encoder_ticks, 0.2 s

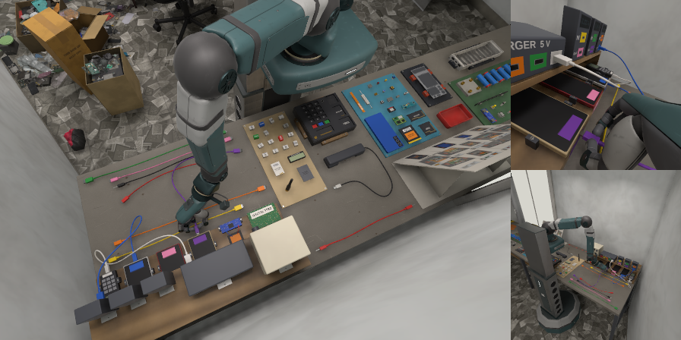R joints 63 70 110 -44 35, 326 -450 830, 41 -3 -91, -1 -100 3, 2, tips 19 33 107, 19 55 108, 7 45 62. Torso joints 801. Base. Camera 520 -355 1690, -33 18 -93, 40 92 3
2764,2843,3295,1548,2450,2,19,33,107,19,55,108,7,45,62,801,0,0,2048

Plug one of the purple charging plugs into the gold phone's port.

2762,2844,3292,1551,2447,0,20,47,99,22,43,100,7,45,62,801,0,0,2048
